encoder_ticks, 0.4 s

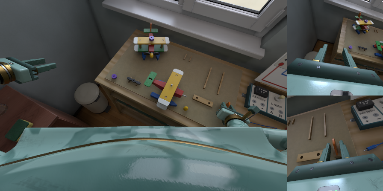R joints 22 76 -90 122 -6 -88 -24, 296 -429 855, 72 -38 -58, -46 -89 0, 28. L joints 102 102 -123 123 -108 18 -6, 420 395 1041, 75 -34 -57, -42 -91 1, 50. Torso joints 404. Base. Camera 104 0 1418, 41 0 -91, 0 -100 0
2294,2915,1030,3437,1979,1042,1777,28,3211,3208,653,3449,814,2248,1983,50,404,0,0,2048

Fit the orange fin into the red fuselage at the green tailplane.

2292,2912,1032,3439,1987,1033,1778,0,3211,3208,653,3449,814,2248,1983,50,404,0,0,2048
